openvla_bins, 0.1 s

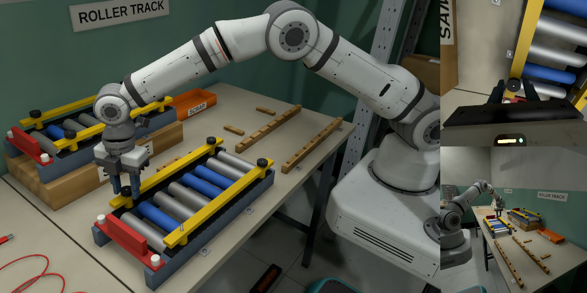R -221 105 813, -3 85 52, 94 20 -28, 40. Base. Camera 622, 2 -85 -52

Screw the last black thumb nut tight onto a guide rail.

128 122 125 128 127 127 92 128 128 128
